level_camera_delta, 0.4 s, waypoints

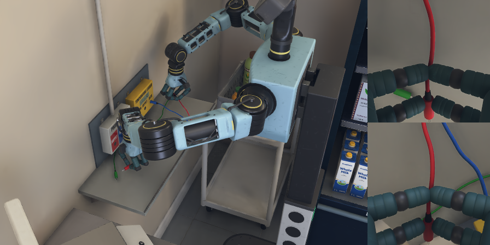R -40 1070 1519, -1 100 1, -84 -1 -55, 0, tips 19 -5 109, 19 7 109, -19 10 109, -19 -11 109. L -187 1106 1152, -2 100 0, 65 1 -76, 0, tips 19 6 109, 19 -7 109, -19 -11 108, -19 10 109. Camera 1152, 0 62 79, 100 1 0

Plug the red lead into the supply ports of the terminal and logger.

R471492438501463501500t500502498i500495497m500496498r500504498 L502488518500542501500t500494495i500510493m500509494r500491494
